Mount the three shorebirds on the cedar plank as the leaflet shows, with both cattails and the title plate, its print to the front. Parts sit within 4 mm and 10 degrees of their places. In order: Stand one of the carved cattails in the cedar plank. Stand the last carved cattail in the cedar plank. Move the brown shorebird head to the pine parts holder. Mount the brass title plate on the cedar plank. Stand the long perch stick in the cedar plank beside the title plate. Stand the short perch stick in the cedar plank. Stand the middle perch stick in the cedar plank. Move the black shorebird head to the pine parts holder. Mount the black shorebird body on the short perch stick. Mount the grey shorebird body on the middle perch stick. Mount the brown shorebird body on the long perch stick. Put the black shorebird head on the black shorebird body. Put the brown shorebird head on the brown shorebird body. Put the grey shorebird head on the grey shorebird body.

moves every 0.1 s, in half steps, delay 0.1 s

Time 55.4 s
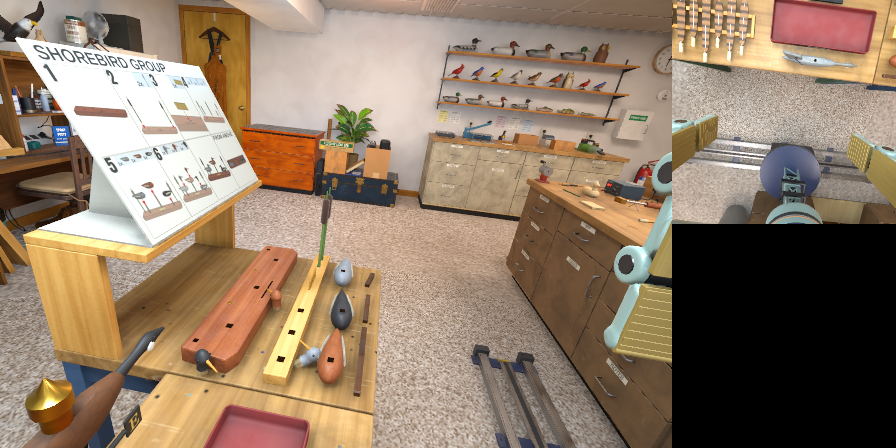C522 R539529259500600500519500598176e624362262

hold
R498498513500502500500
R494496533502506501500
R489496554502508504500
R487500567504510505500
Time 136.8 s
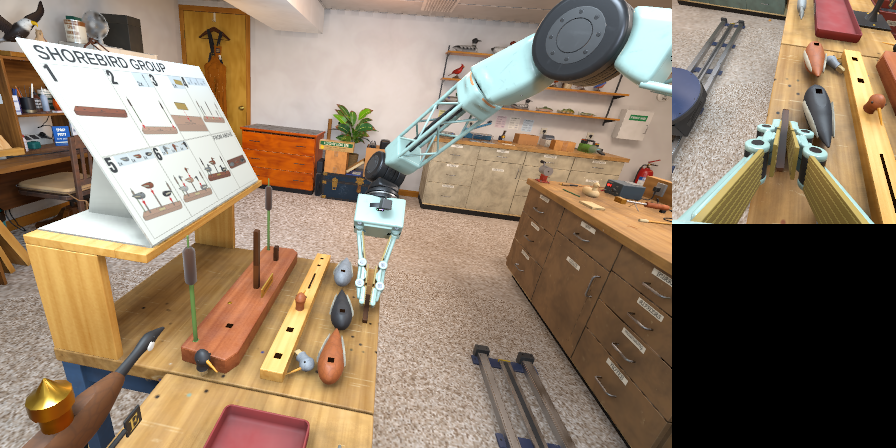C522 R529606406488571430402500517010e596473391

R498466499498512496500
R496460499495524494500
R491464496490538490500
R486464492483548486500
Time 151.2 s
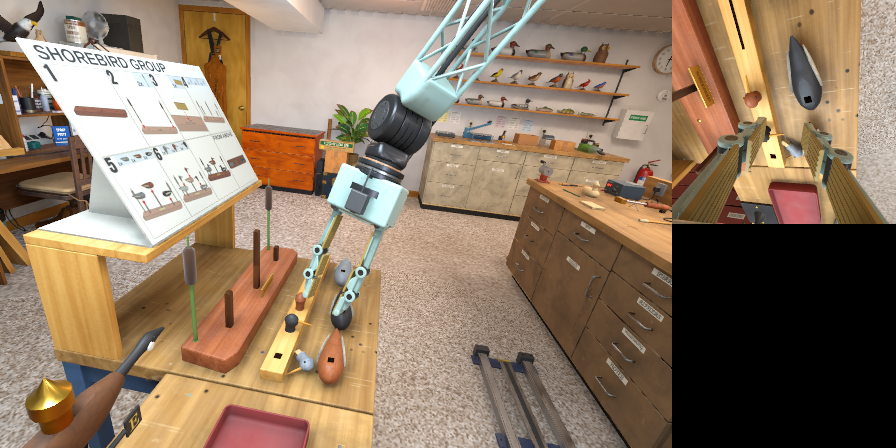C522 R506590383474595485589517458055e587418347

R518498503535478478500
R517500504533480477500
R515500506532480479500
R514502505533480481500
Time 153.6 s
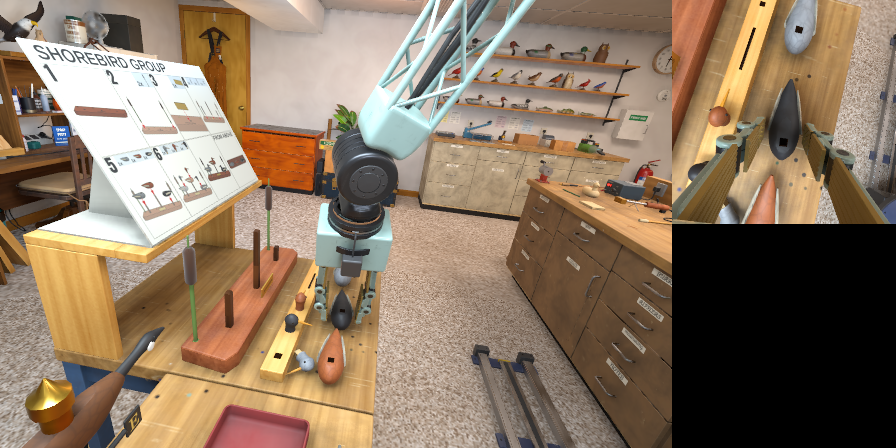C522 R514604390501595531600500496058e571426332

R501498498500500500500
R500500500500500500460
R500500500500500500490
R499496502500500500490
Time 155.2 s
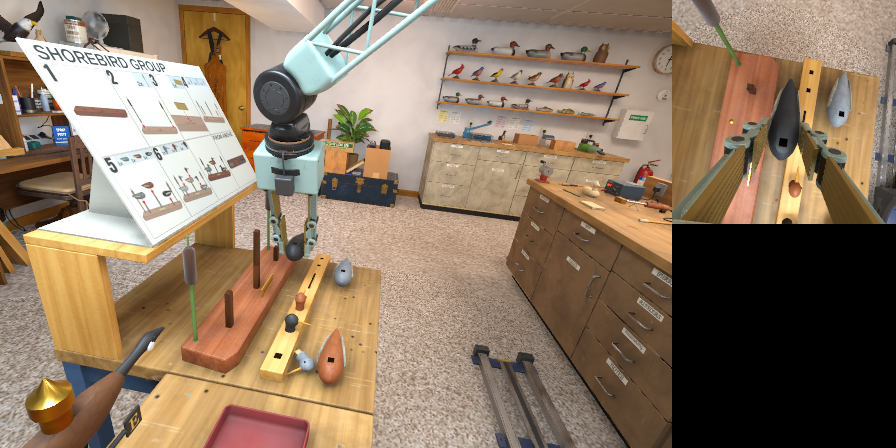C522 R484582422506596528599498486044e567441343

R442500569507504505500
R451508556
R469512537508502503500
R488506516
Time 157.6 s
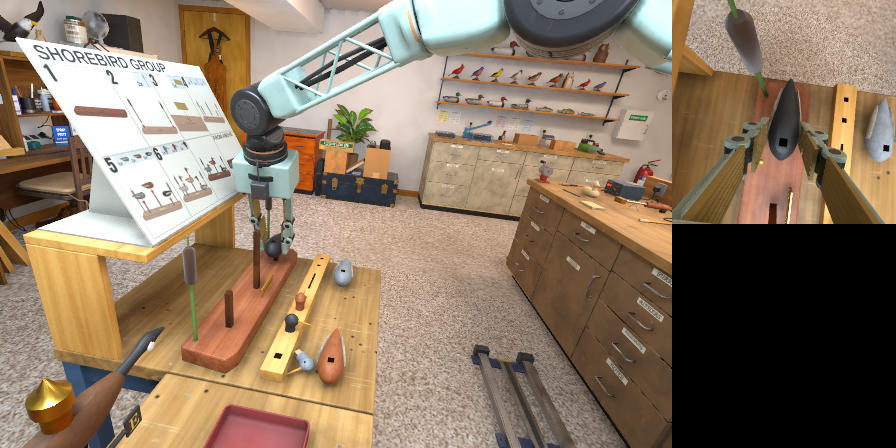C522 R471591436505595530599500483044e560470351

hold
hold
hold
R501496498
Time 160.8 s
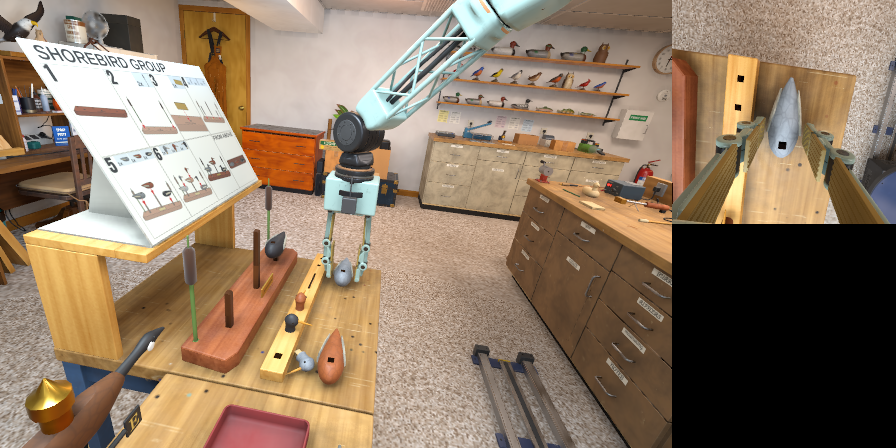C522 R516604432500600500599500483058e584447368

hold
R500500500
hold
R500500500498500499460
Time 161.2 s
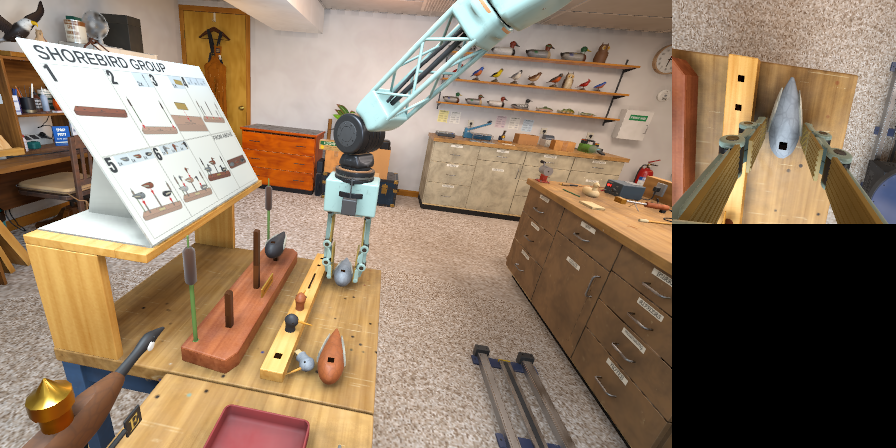C522 R516604432500600500599500483045e584446368

R500500500498500499490
R500498500500500500490
R504484498500496500490
R509470494500488500500
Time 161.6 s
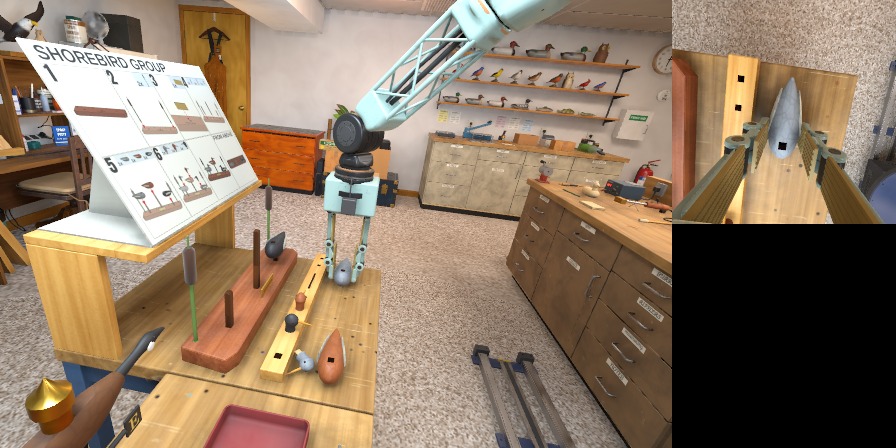C522 R516603432500600500599500484044e584446368

R515468486500476500500
R516476477500464500500
R505478465498454499500
R492472455500448497500
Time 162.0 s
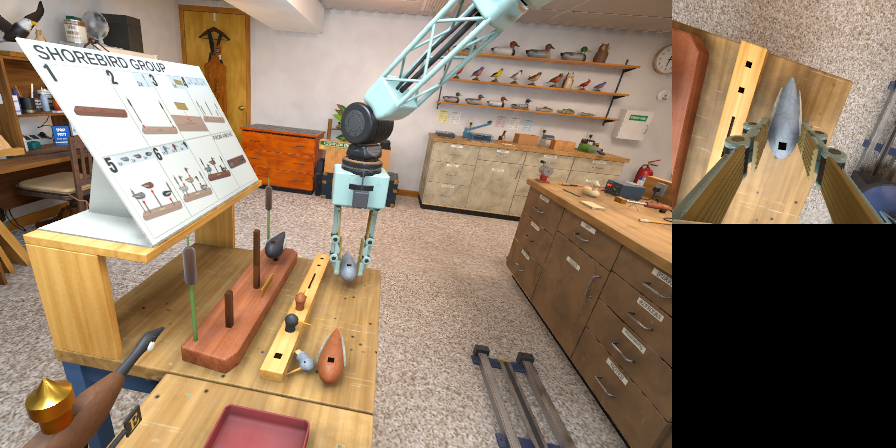C522 R519597427499600500599501510044e586437364

R480470452500442497500
R474470450500438497500
R469474451498438499500
R466476451498438499500
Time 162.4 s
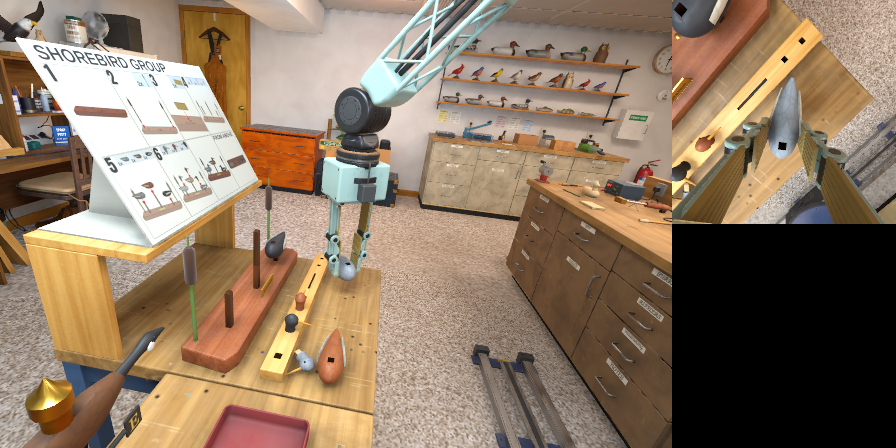C522 R513591416500600501584500554044e584431357

R463476452498436499500
R460476452498436499500
R459478454497438500500
R458478456497438500500
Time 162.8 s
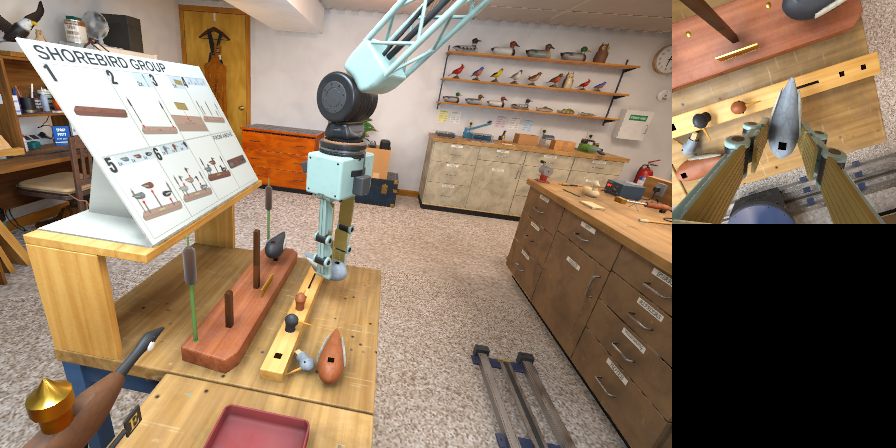C522 R505585405501600500549499587044e580429349

R457478457499436502500
R455478456499436502500
R454480458500438500500
R454482458500438500500
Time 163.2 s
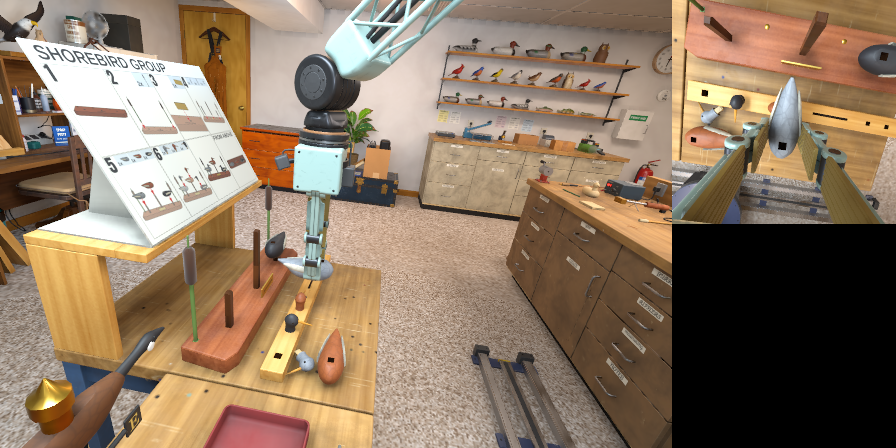C522 R497581397500600500507500600044e577428344

R453482459500438500500
R452482461499438502500
R450484463499438502500
R450486463497436500500
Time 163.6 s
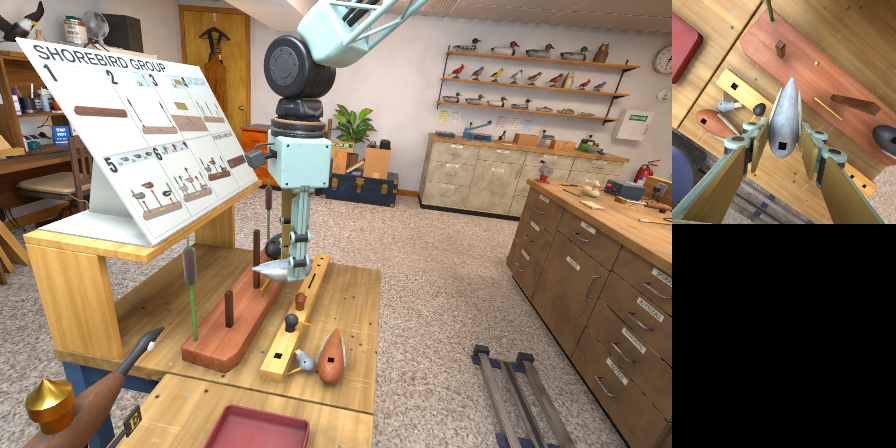C522 R485577387501600500455500589044e570429336

R448486463499436502500
R447488465499438502500
R444490468499438502500
R444492472499440502500
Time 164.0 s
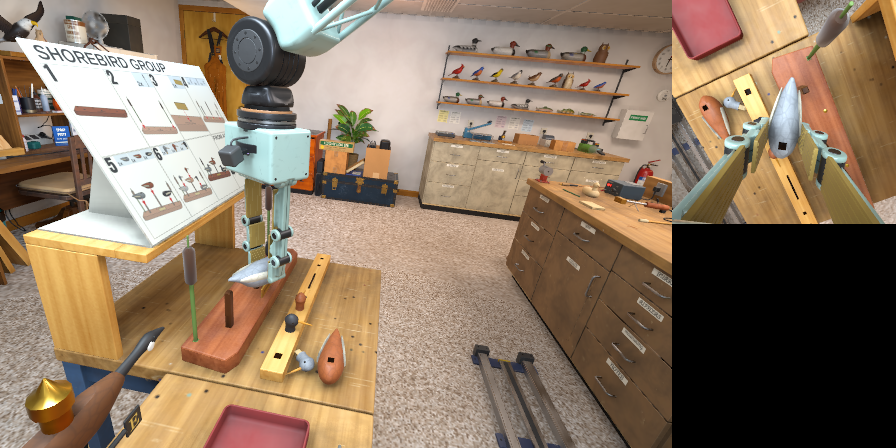C522 R474574380501600500421501562044e566433333

R448496480499444502500
R453500487500452503500
R463504494500464503500
R474506499500474503500
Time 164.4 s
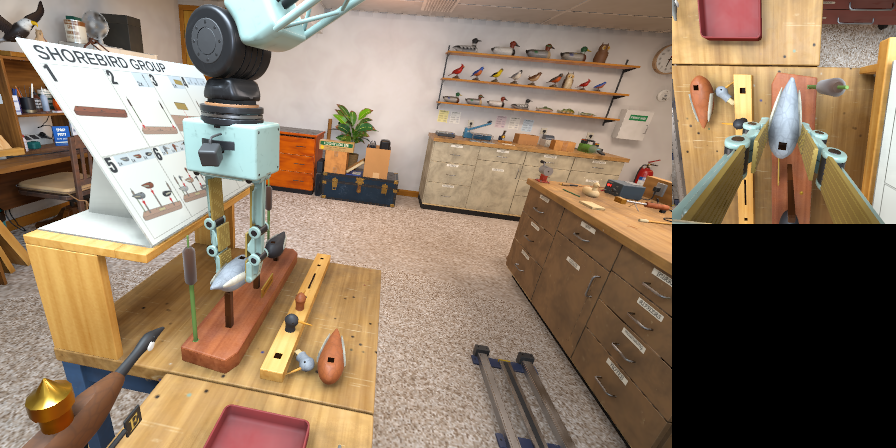C522 R463573376501600500403501526044e560441329

R486502500500486503500
R496500499
hold
hold
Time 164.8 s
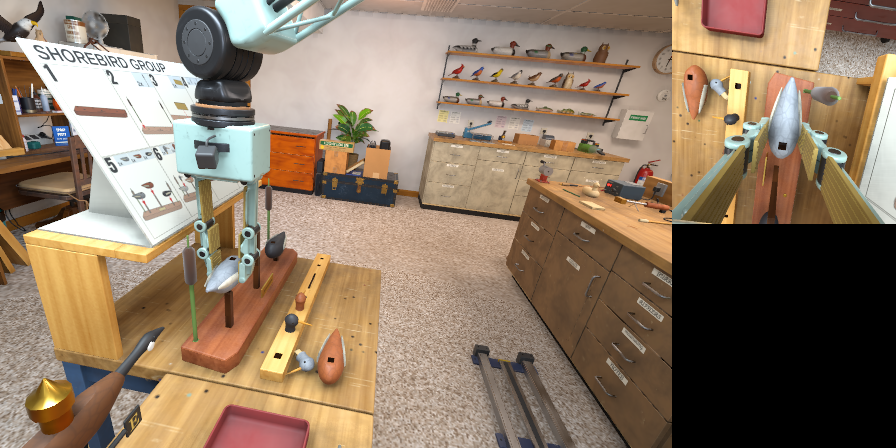C522 R461574376500600500401500517044e559443329

hold
R500510500
R502518501
R502518501
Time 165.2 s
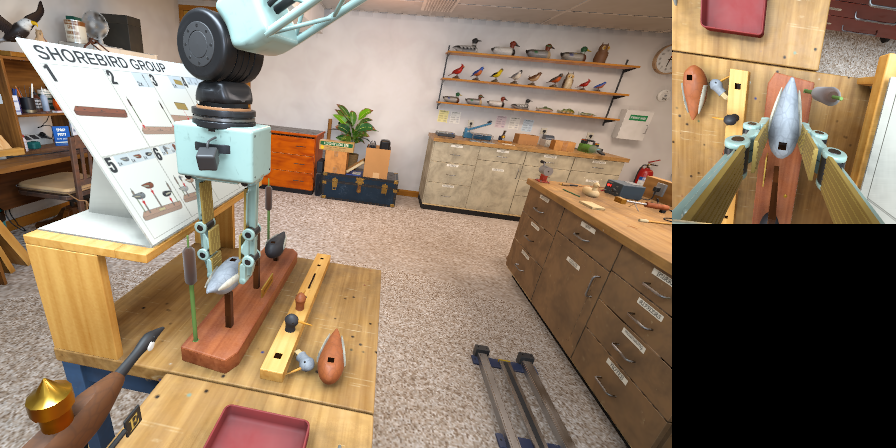C522 R461576376500600500402500517044e558444329

R501510498499500502500
R500508500
R500510500
hold
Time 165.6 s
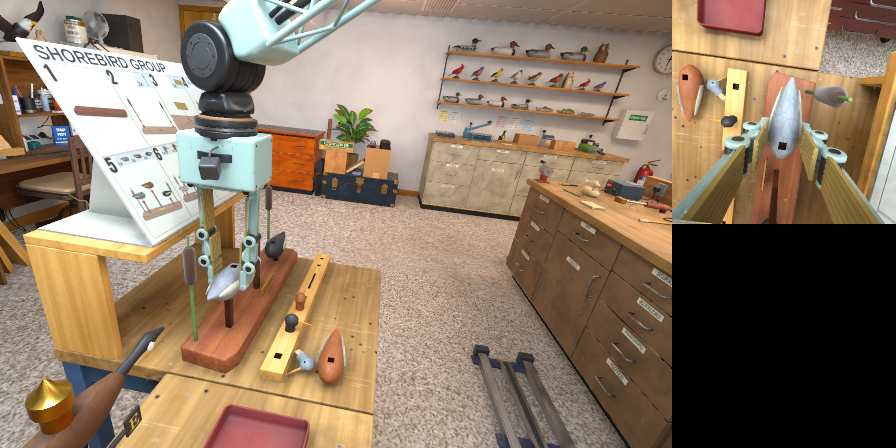C522 R461578376500600500402500517044e558445330

hold
hold
hold
R500506500
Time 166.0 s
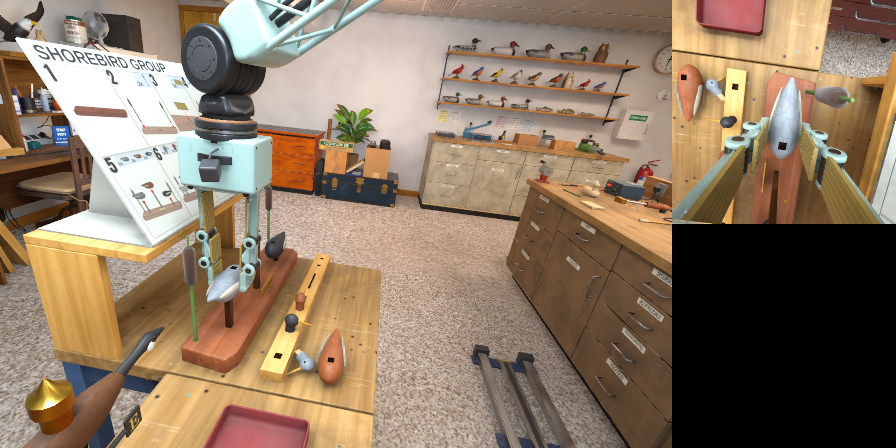C522 R461579376500600500402500517044e558445330

R500512500
R498516499
R498512499
R500506500
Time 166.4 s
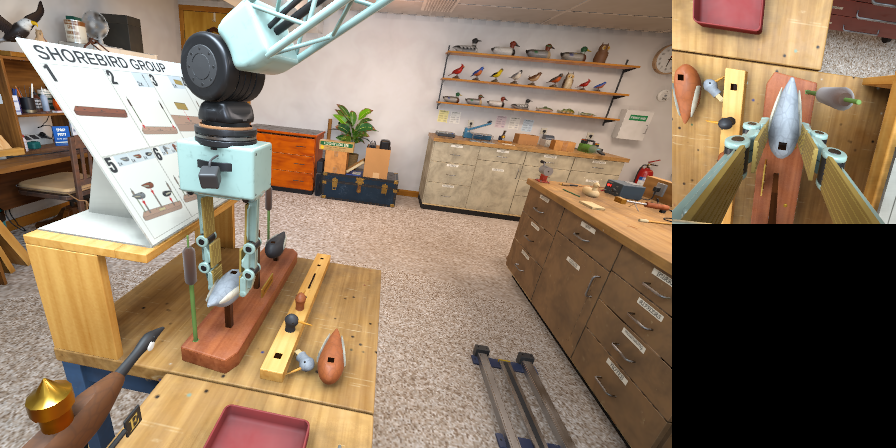C522 R461581376500600500402500517044e558446330

R500502500501498498514
hold
R500502500500500500500
hold
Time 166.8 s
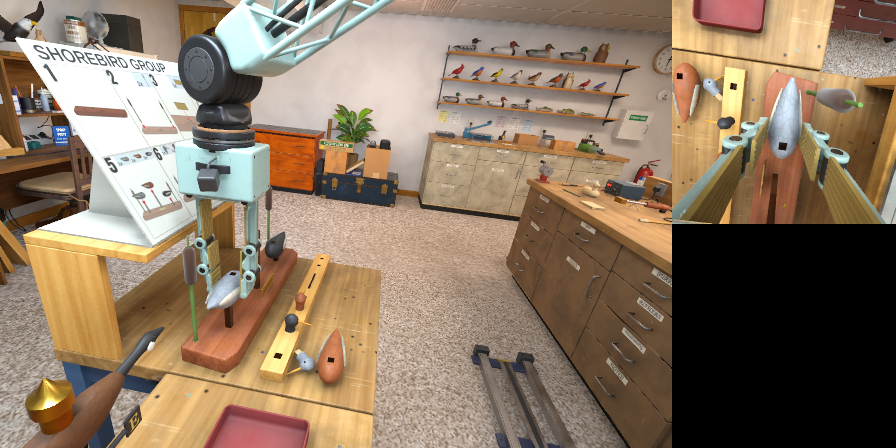C522 R461582376500600500401500516054e557447330

R500496500
R501476498
R507454497
R521450495
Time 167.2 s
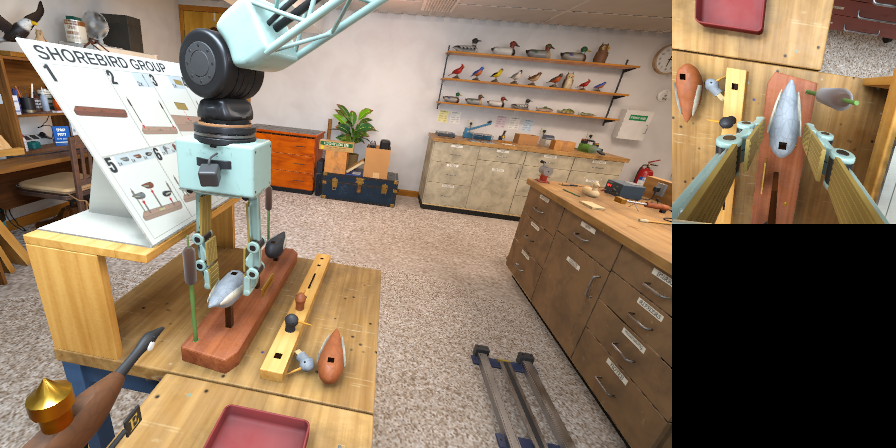C522 R461577376500600500401500517058e559443329

R537462492
R552478488
R568490484498498499497
R585504479
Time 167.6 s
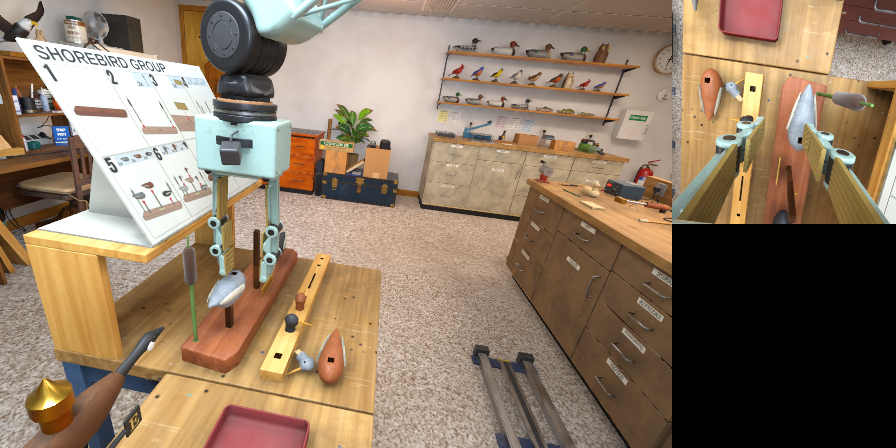C522 R472571373499600500401499516058e566429327

R601514478500500497494
R607524477
R603536475500498497500
R595548476
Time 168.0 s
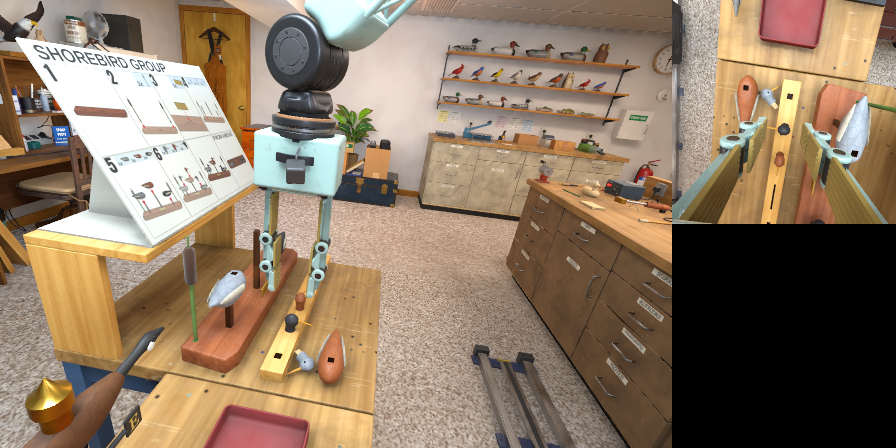C522 R495577368498600501401498515052e576415326

R583552480
R558556487
R536552494498498496500
R517532497
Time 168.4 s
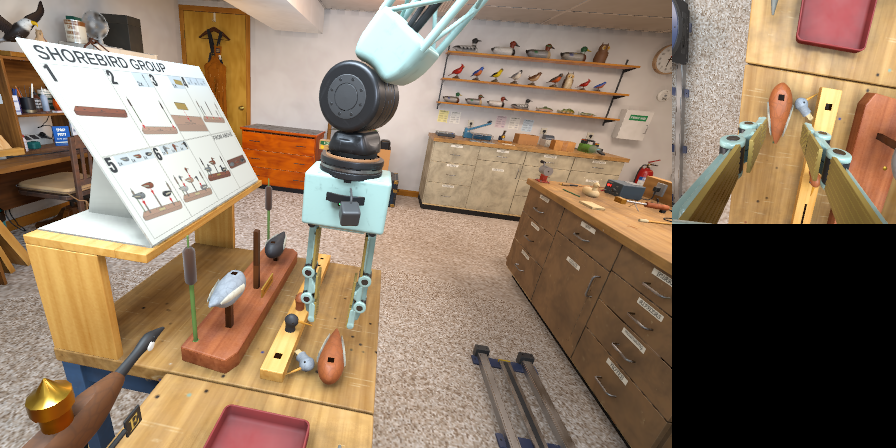C522 R508587365498600501401498515052e578413327

R506510499
hold
hold
hold
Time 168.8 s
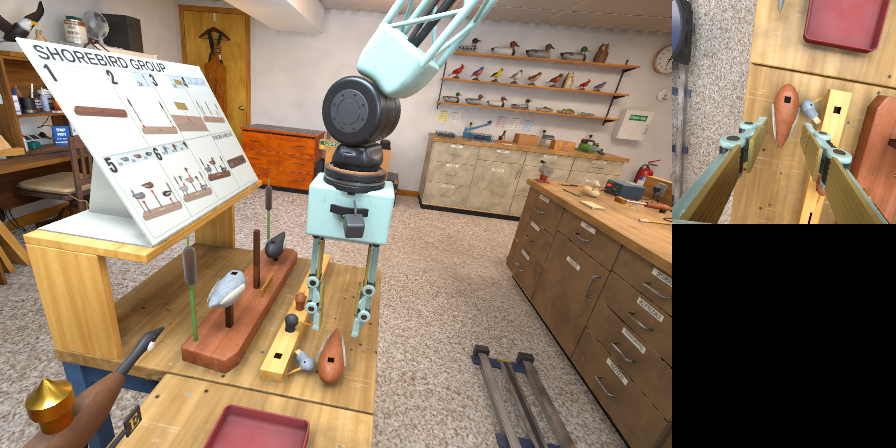C522 R509590365499600500401499514052e577415328

hold
R497520500
R497540500
R497548500
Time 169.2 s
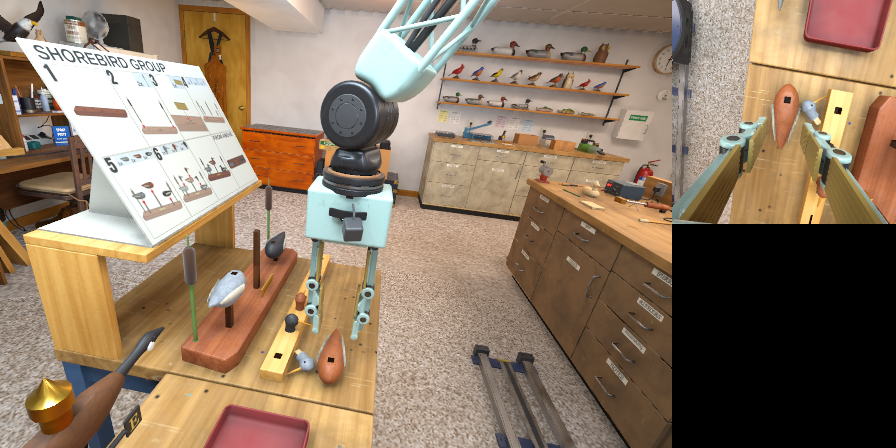C522 R509594365500600500401500514052e575418329

R500544500
R500538500
R500534500500500500460
R500518500500500500460
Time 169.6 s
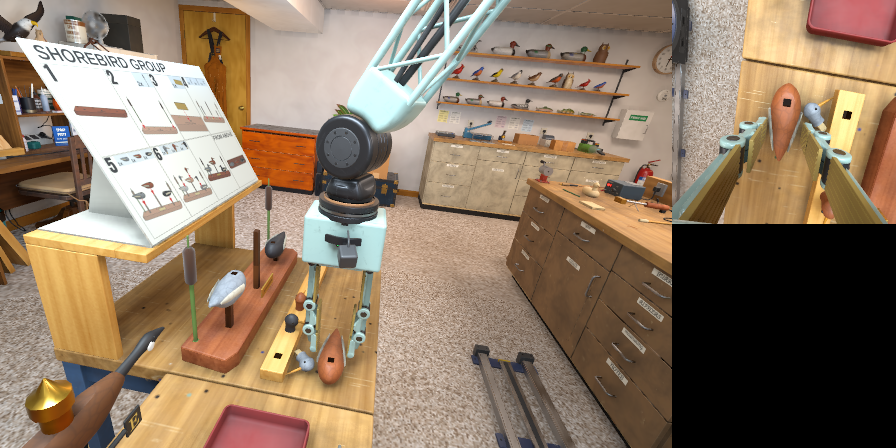C522 R509603365500600500401500514052e571424331

R500504500500500500460
R503500500502500501460
R500500500502500501490
R500500500500500500490
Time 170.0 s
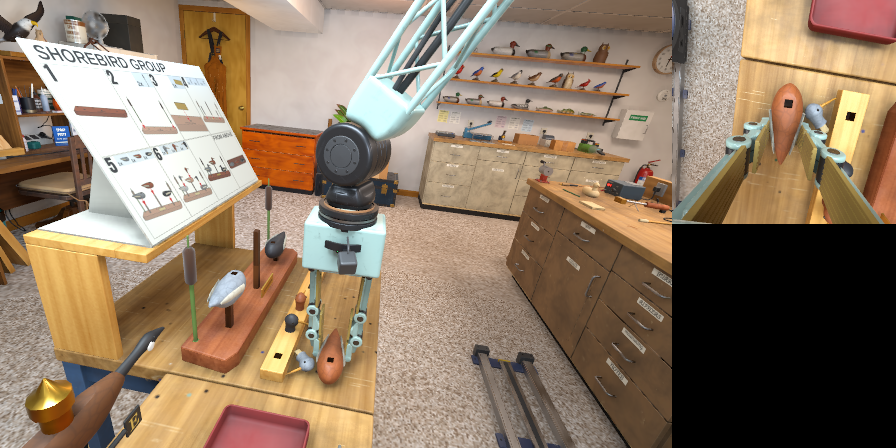C522 R509604365500600500401500514042e571424331

R499496502500500500490
R499480502500506500500
R500464500500514500500
R499458502500526500500
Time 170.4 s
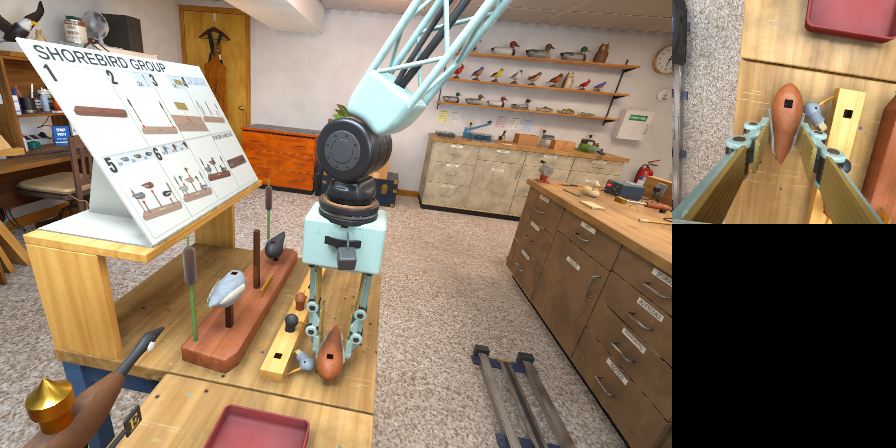C522 R509599365500600500402500519042e573421330

R495460504498538499500
R489458509498550499500
R484452513498558499500
R481452516500560500500
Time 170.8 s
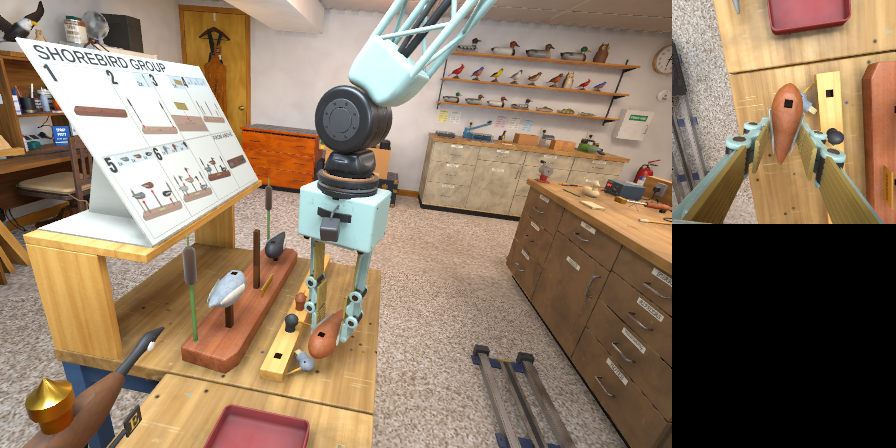C522 R507590367500600500415500553042e576417329

R477454518500562500500
R475456522500564500500
R471456524500564500500
R471460524500562500500
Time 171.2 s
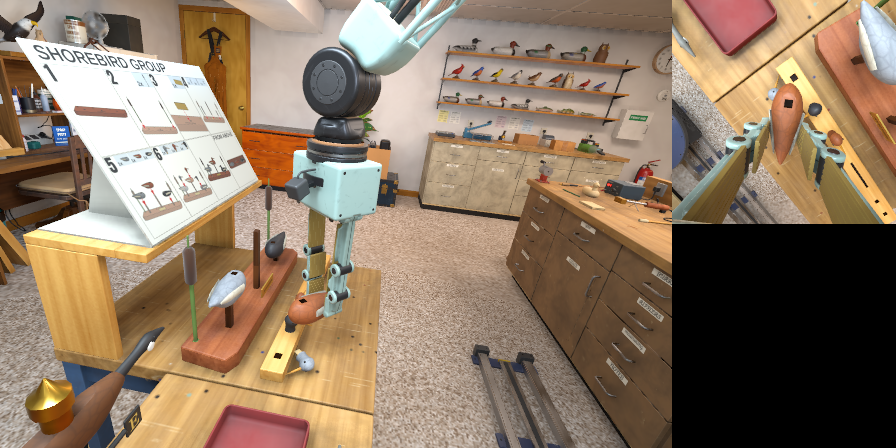C522 R502581371500600500445500584042e577415329

R470462525500562500500
R469462527502562501500
R469464527502562501500
R468464529502564501500
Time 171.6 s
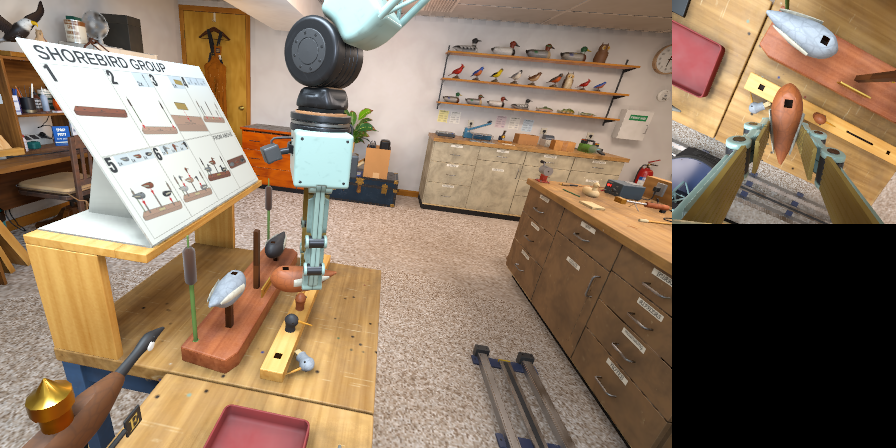C522 R495571377500600500497500600042e577416330

R465466529500564500500
R465470529500562500500
R466472530502562501500
R465470532502562501500
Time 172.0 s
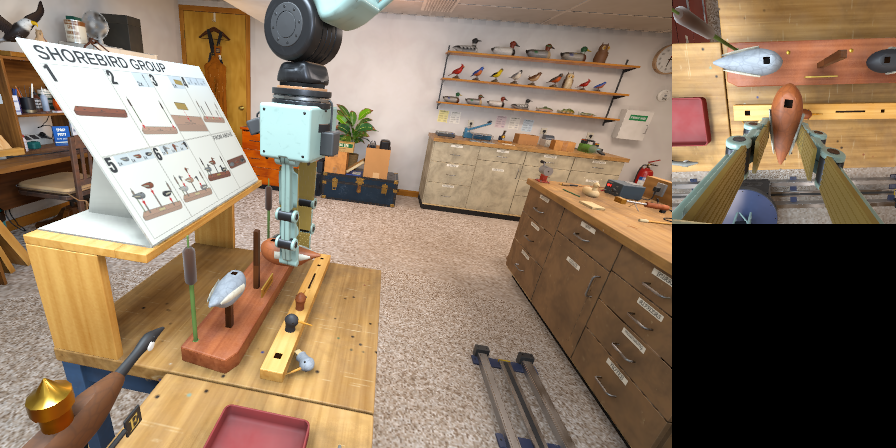C522 R488565383501600500539500592042e575419332

R463472532500562503500
R461476531500564503500
R463476532502562501500
R461476534502562501500
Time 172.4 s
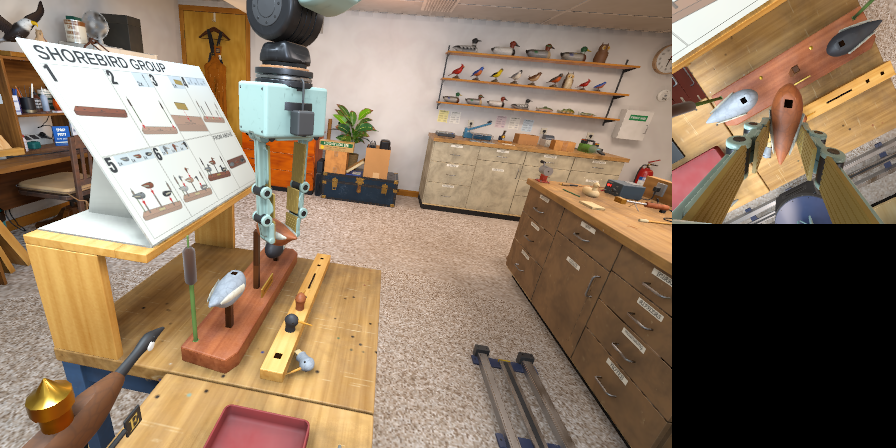C522 R480558390501600499578500563042e573425335

R459482534502564501500
R459486534502562501500
R460492533502560501500
R465502529500554503500
